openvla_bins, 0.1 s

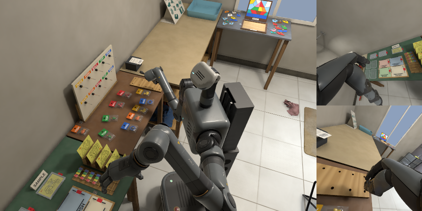R -15 -190 1892, -6 52 85, 64 -64 43, 8, tips 16 34 123, 25 59 125, 6 58 124, -13 53 121. L -120 248 795, -1 70 71, 99 -10 11, 96, tips 17 13 122, 29 -106 123, 6 -107 125, -18 -107 121. Base. Camera 2098, 1 -70 -71

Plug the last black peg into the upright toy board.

115 125 127 146 122 137 0 128 128 128 128 128 128 128 128 128 128 128 128 128 128 128 128 128 128 255 128 128 128 128 128 128 128 128 128 128 128 128 128 128 128
